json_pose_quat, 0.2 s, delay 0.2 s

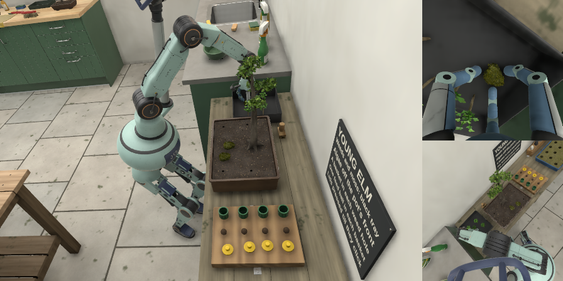R 313 383 26, 1 0 -100, -40 92 0, 47, tips 0 -32 147, 27 16 147, -27 16 147. Base. Camera 772 -783 911, -39 62 -68, 89 43 -12
{"arm": {"position": [0.313, 0.383, 0.026], "rotation": [0.004, -0.203, 0.979, 0.000], "gripper": 0.047, "thumb": [0.000, -0.032, 0.147], "index": [0.027, 0.016, 0.147], "middle": [-0.027, 0.016, 0.147]}, "base": [0.000, 0.000, 0.000]}

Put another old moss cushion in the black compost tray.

{"arm": {"position": [0.313, 0.384, 0.061], "gripper": 0.048, "index": [0.028, 0.016, 0.147], "middle": [-0.028, 0.016, 0.147]}}
